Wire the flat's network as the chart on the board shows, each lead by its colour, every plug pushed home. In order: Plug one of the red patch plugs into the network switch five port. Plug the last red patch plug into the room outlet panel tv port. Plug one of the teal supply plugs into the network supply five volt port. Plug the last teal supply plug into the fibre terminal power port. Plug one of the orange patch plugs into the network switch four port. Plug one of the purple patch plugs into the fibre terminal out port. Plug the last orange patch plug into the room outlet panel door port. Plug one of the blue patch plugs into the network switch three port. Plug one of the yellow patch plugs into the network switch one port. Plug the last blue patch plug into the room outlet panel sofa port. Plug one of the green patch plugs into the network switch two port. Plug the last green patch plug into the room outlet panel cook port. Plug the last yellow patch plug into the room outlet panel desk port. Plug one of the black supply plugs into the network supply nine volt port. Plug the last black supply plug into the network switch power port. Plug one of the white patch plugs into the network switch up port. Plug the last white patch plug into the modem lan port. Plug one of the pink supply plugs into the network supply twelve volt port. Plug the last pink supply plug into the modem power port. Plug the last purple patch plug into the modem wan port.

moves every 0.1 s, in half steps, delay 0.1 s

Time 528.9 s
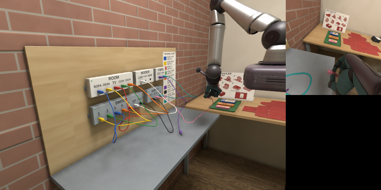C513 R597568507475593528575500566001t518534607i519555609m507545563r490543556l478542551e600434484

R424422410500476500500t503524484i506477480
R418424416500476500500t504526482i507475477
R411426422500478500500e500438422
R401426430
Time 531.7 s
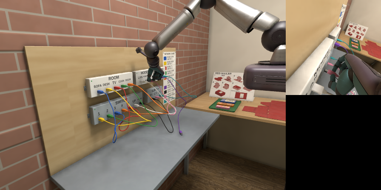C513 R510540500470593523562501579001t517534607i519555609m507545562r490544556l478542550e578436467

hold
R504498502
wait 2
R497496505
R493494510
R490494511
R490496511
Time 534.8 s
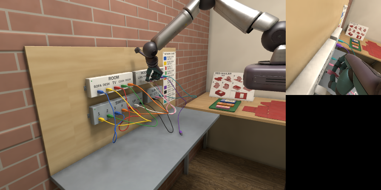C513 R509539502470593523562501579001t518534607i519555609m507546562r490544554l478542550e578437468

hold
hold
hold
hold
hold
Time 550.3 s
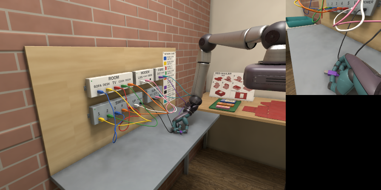C513 R550613473498583444400500504002t518532607i518556609m506544574r490540566l478539559e594485501

Rt504528481i507474478m500500497r500500497l501500497
Rm500500497r500500497
Rt503528480m500500497r500500497l501500498
Rm500500497r500500497l500500498
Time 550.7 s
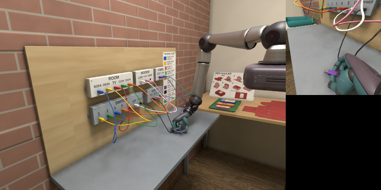C513 R550613473498583444400500504002t518533607i518557609m506544569r490540562l479539556e594485501

Ri507473477m500500497r500500497l500500498
hold
Rm500500497r500501498l500501498
hold
R504498497
R508482497i507472477m500501498r499501499l500501498
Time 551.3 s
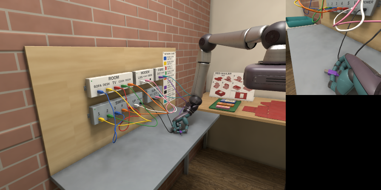C513 R550613473498583444400500504001t518534607i518557609m506544564r490541558l479540553e594485501

R518462495
R534438494500510500500e540438515
R548424492500522500500r500501499l500501499e568426524
R554422493497534501500
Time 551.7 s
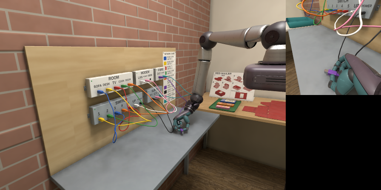C513 R553607472497583444400500506002t518534607i518557610m506545563r490542557l478541551e598478502

R550426493497542501500
R543438494496546500500
R534444494496548498500
R531450495496550498500
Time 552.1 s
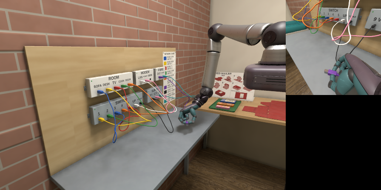C513 R560596471484582445404500528002t518534607i518557610m506545563r490542556l478542550e613469506

R527450495496550498500
R524448496496550498500
R521448499495550496500
R520448501495550496500
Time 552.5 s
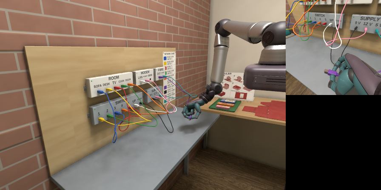C513 R563588471470581450415501552002t518534607i518557610m506545563r490542556l478542550e620463506

R517446502494550495500t504528479i507472476r500501500
R517444502493550497500
R514444502491550496500
R513442502491550496500
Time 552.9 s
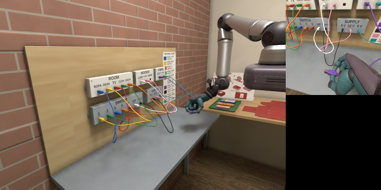C513 R565579472460581456432505573002t518534607i518557610m506545563r490543556l478542550e621456504

R510442503489550495500
R509442504487548494500
R509440504485548495500
R506440505482546496500
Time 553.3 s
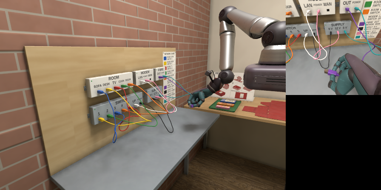C513 R566571473451579464454512588002t518534607i518557610m506545563r490543556l478542550e621447500

R505438504481546498500
R501440507479546497500
R498440508479546498500
R493440510476544499500
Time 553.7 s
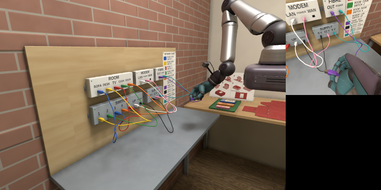C513 R566561474444577469477522595002t518534607i518557610m506545563r490543556l478542550e621435493

R490440511475542501500
R487442514472542502500
R484444515470540503500
R479446516469538505500
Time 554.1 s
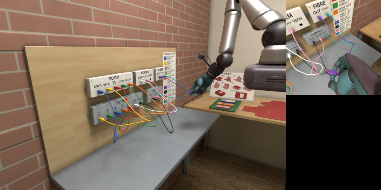C513 R564552476437573472499535594002t518534607i518557610m506545563r490543556l478542550e623423482

R473448518467538508500
R471452519466536510500
R466456519465534512500
R465460523463532513500
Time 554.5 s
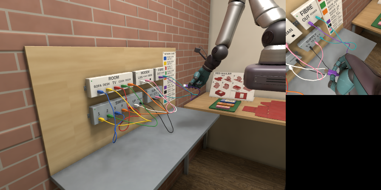C513 R560544479429565474516551584002t518534607i518557610m506545563r490543556l478542550e627416474

R462464524462530515500
R461470526463528517500
R459474525462526519500
R460480527462526519500
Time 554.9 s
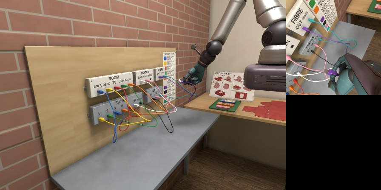C513 R553538483420554474524568569002t518534607i518557610m506545563r490543556l478542550e632416474

R460484527461524521500
R458488526462522524500
R458492526461522526500
R458494526460520527500
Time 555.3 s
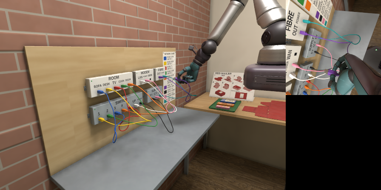C513 R546536487411539476523584550002t518534607i518557610m506545563r490543556l478542550e638423482

R460498527462518528500
R460500527462514528500
R459502529462514528500
R453506533461512530500
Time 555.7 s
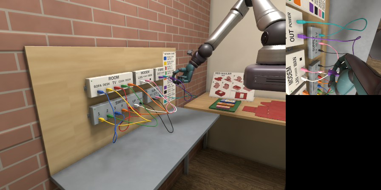C513 R540535491405523478515594532002t518534607i518557610m506545563r490543556l478542550e645432491

R446510538461510530500
R434514546466508528500
R425514550474506521500
R421514548484502515500
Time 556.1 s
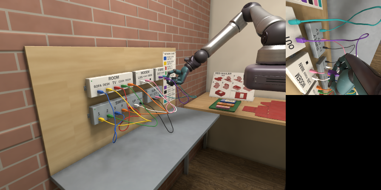C513 R530536499402501481499600509002t518534607i518557610m506545563r490543556l478542550e649454503

R425514544
R438512537
R453510528
R469506518
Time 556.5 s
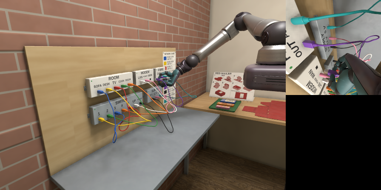C513 R519538506402496482495600504002t518534607i518557610m506545563r490543556l478542550e641459506

hold
hold
hold
hold
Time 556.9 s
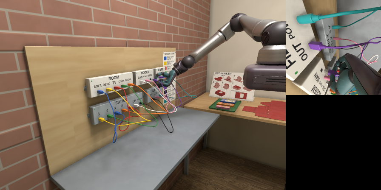C513 R516538508402496482495600504002t518534607i518557610m506545563r490543556l478542550e638459506

R496496503499498493500
R491492509498496486500
R488490512498494486500
R489492510498496490500
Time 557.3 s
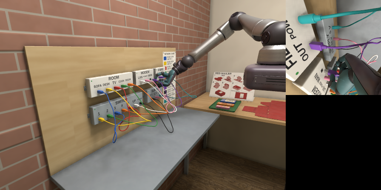C513 R515538509402499481499600504002t518534607i518557610m506545563r490543556l478542550e633453504

R492496507496498498500
R496500505494498504500
R496504500490498506500
R495506497489494504500
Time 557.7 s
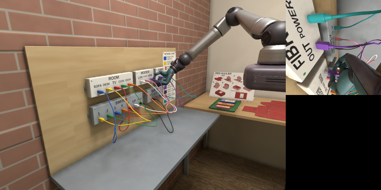C513 R513538510402500479500600501002t518534607i518557610m506545563r490543556l478542550e631453504

R496504500488488497500
R498498504490484489500
R502492505493482481500
R502488505496484480500
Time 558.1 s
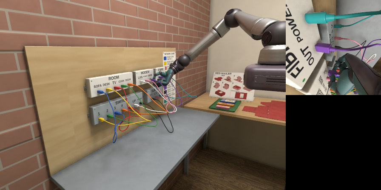C513 R513538510403500475501600496002t517534607i518557610m506545563r490543556l478542550e628453504

R502490505
R503492504500494491500
R501494503
hold
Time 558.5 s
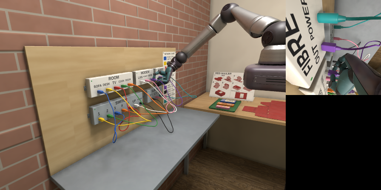C513 R513538510406508468510599494001t517535607i518557610m506545563r490543556l478542550e622447500

hold
hold
hold
hold
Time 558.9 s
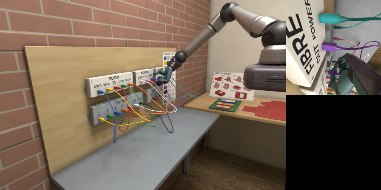C513 R513537510406508467511599495001t517535607i518557610m506545563r490543556l478542550e621447500

hold
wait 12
R498498504502498501500
R495498506502496501500
R492498507
